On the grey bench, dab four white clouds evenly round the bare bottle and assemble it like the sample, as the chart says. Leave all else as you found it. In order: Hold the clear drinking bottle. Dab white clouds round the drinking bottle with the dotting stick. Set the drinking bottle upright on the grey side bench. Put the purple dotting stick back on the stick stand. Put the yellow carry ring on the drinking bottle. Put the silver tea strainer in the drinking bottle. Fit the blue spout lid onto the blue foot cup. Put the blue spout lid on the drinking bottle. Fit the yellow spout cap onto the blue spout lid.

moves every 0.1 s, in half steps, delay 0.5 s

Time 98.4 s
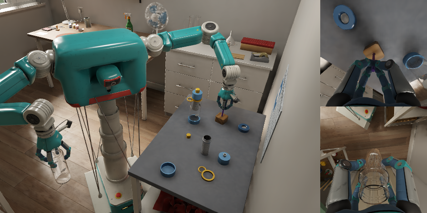C535 R404661400500600500518500402050t500468622i532500622m500532622r468500622e334619416 L588677505502600503452503412001t500506621i507500622m500492622r493500622e567596568

R502486516i458496474m505461478r538496478 Lt500501500i501500500m500499500r499500500
R505478527i458496474m505461478r538496478 Lt500502500i502500500m500498500r498500500
R506474534i458496474m505461478r538496478 L500496503t500503500i503500500m500497500r497500500
R506476528i458496474m505461478r538496478 L500486503t500504500i505500500m500496500r496500500
R505482518i458496474m505461478r538496478 L499470501t500510500i511500500m500490500r489500500
R502490510i458496474m505461478r538496478 L493448502t500509501m500492501
Ri458496474m505461478r538496478 L486428503t500507501
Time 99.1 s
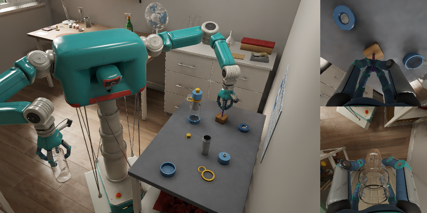C535 R404660403500600500518500402050t500468622i532500622m500532622r468500622e334618416 L587677505502600503452503412005t500508622i509500623m500490623r491500623e567596568

Ri458496474m505461478r538496478 L472412503i503500501r497500501
Ri458496474m505461478r538496478 L456404505499500501500
Ri458496474m505461478r538496478 L446400506497500503500t500501500m500499500
Ri458496474m505461478r538496478 L445404508497500503500
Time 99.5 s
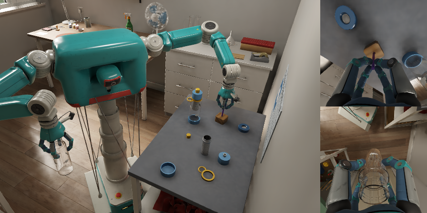C535 R405656408500600499518499402050t500468622i532500622m500532622r468500622e335617416 L587673505502600503452503412018t500515622i516500622m500484622r484500622e567594570

Ri458496474m505461478r538496478 L449414506497500503500
Ri458496474m505461478r538496478 L456428505
Ri458496474m505461478r538496478 L468448505
Ri458496474m505461478r538496478 L480466503
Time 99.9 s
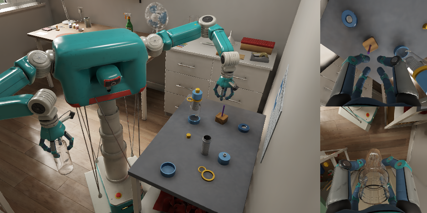C535 R405656408500600500518500402050t500468622i532500622m500532622r468500622e335617416 L580654506502600502452502412026t500520623i521500623m500480623r479500623e563585575

Ri458496474m505461478r538496478 L492484503
Ri458496474m505461478r538496478
Ri458496474m505461478r538496478
Ri458496474m505461478r538496478
